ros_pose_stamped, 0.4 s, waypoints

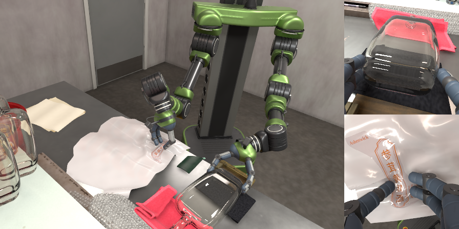R 610 -479 779, 1 -4 -100, -78 -63 1, 20, tips 0 -18 145, 12 18 146, -12 19 146. L 820 -287 806, 69 -63 -35, -67 -74 0, 103, tips 0 60 146, 12 -59 147, -12 -60 147. Camera 1350 -570 1403, -83 13 -55, 11 99 7
right_pose: {position: {x: 0.6096, y: -0.4795, z: 0.7786}, orientation: {x: 0.902, y: -0.431, z: 0.014, w: 0.015}}
right_gripper: {position: 0.0198}
right_thumb: {thumb_x: 0.0000, thumb_y: -0.0184, thumb_z: 0.1450}
right_index: {index_x: 0.0115, index_y: 0.0184, index_z: 0.1461}
right_middle: {middle_x: -0.0115, middle_y: 0.0188, middle_z: 0.1460}
left_pose: {position: {x: 0.8195, y: -0.2865, z: 0.8055}, orientation: {x: 0.768, y: -0.297, z: 0.529, w: 0.207}}
left_gripper: {position: 0.1027}
left_thumb: {thumb_x: 0.0000, thumb_y: 0.0604, thumb_z: 0.1460}
left_index: {index_x: 0.0115, index_y: -0.0589, index_z: 0.1469}
left_middle: {middle_x: -0.0115, middle_y: -0.0600, middle_z: 0.1467}

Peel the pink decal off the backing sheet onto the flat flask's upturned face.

right_pose: {position: {x: 0.6094, y: -0.4791, z: 0.7732}, orientation: {x: 0.902, y: -0.431, z: 0.014, w: 0.015}}
right_gripper: {position: 0.0086}
right_thumb: {thumb_x: 0.0000, thumb_y: -0.0119, thumb_z: 0.1434}
right_index: {index_x: 0.0115, index_y: 0.0134, index_z: 0.1447}
right_middle: {middle_x: -0.0115, middle_y: 0.0140, middle_z: 0.1446}
left_pose: {position: {x: 0.8200, y: -0.2868, z: 0.8050}, orientation: {x: 0.768, y: -0.296, z: 0.529, w: 0.206}}
left_gripper: {position: 0.0880}
left_thumb: {thumb_x: 0.0000, thumb_y: 0.0510, thumb_z: 0.1468}
left_index: {index_x: 0.0115, index_y: -0.0530, index_z: 0.1485}
left_middle: {middle_x: -0.0115, middle_y: -0.0501, middle_z: 0.1483}
